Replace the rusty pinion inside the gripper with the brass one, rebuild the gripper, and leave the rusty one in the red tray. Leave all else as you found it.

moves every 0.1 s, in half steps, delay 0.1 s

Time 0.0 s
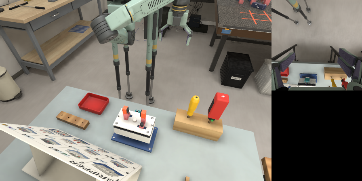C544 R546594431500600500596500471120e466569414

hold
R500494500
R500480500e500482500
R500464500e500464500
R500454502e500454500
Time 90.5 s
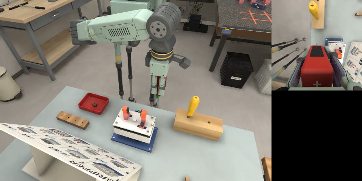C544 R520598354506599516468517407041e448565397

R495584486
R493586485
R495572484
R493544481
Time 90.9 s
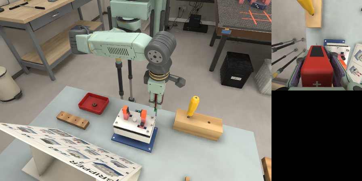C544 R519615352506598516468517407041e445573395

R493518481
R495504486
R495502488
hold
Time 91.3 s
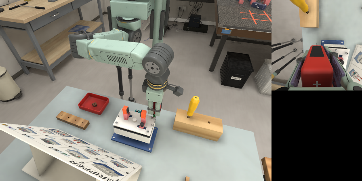C544 R518619348506598516468517407041e445576394

R500498498
hold
hold
R502492506
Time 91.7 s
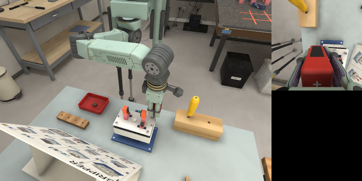C544 R517620348506599516468517407041e445576394

R503482514
R505460516
R505434512
R502408500
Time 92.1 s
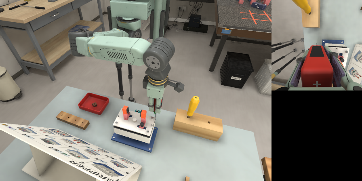C544 R518614350506599516468517407041e445575395

R497398490
R490402473496500502500
R485422463492500503500
R484454469483500507500
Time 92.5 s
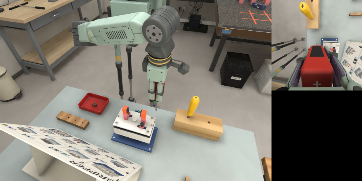C544 R517595347506599514468515407041e450565396

R485480479475500508500
R491496489478500506500
R494502496488500503500
R498504500496500502500
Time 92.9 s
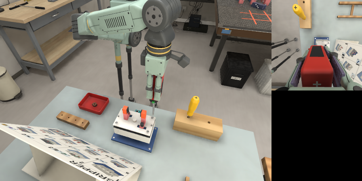C544 R514591343501600500467501406041e450561398

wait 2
R500498500
hold
R500502500
R500506500
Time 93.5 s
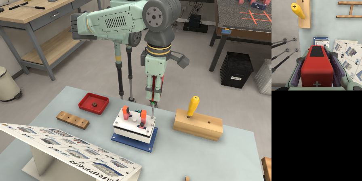C544 R514591342501600499467500406041e449561398

R500512500500502500500
R500514500
R500512500
R500512500
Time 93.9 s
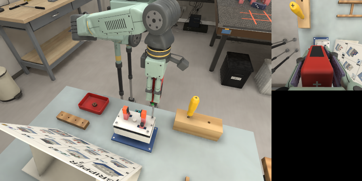C544 R514593343501600499467500406041e449561398

hold
hold
hold
hold
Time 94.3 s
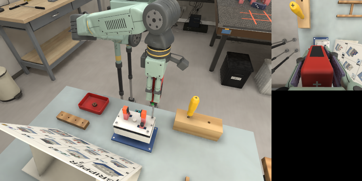C544 R514593343501600499467499406041e449561398

R500512498
hold
hold
R498512498
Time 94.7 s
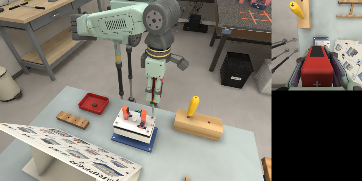C544 R514593343501600499467499406041e449561398

hold
R500514498
hold
hold
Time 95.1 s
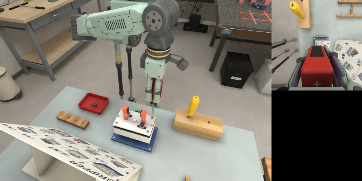C544 R514594343501600499467499406041e449562398

hold
hold
R500514498
hold
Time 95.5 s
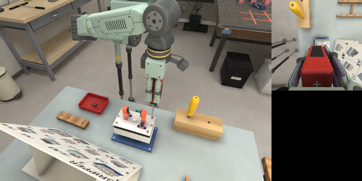C544 R514594343501600499467499406041e449562398

hold
R498514500
hold
R500514498
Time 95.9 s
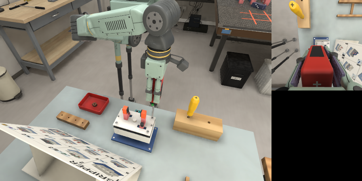C544 R514594343501600499467499406041e449562398

R500514498
hold
hold
hold
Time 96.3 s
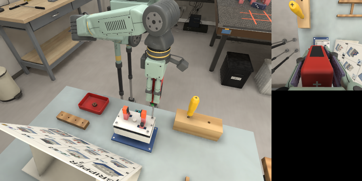C544 R514594343501600499467499406041e448562398

hold
hold
hold
hold
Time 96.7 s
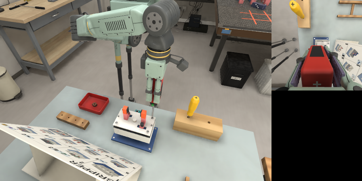C544 R514594343500600499468499405041e448562398

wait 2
R498508498500502500500
R498502498500498500500
R500492498
R498482500500500500500
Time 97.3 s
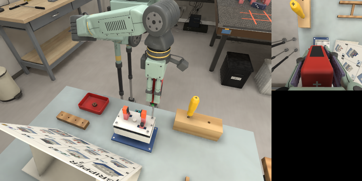C544 R514594343501600499469499405041e448562398

R490476505
R475480512
R448490525500502500500
R423492535500504500500
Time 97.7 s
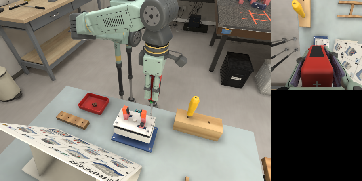C544 R512591343501600499469499405041e447561400

R411494536
R412496532502502500500
R416502524
R424502521
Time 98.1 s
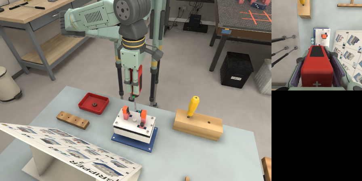C544 R495590350501600498467499406041e434562409

R449504513
R476504506
hold
hold
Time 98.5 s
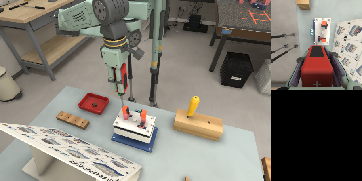C544 R484591353501600499467500406041e427564415

R500498500
hold
hold
R500502500
R500506502
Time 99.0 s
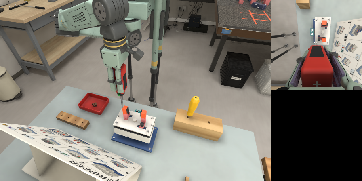C544 R484592353501600499467500406041e427564415

R500512502
R500514500
R500512500
R500514500
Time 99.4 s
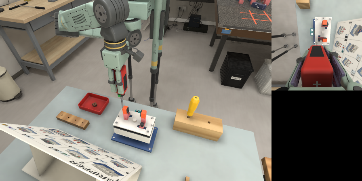C544 R484593353501600499467499406041e426565415

hold
R498514498
hold
hold
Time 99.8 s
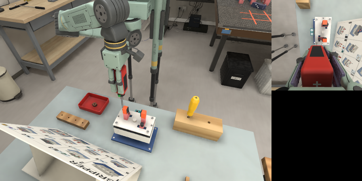C544 R484593353501600499467499406041e426565415

hold
hold
hold
hold
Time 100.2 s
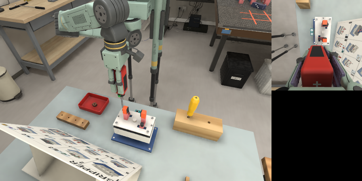C544 R484593353501600499467499406041e426565415

R500514498
hold
hold
R498514500
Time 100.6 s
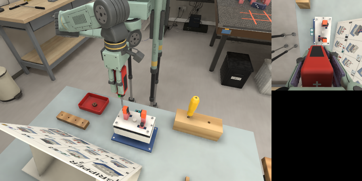C544 R484593353500600499467499406041e426565415

hold
hold
R500514498
hold
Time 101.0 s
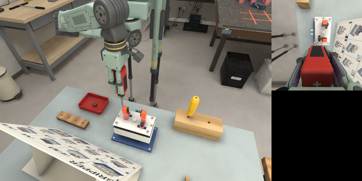C544 R484594353501600499467499406041e426565415

R498514498
R498514498
hold
R500516500
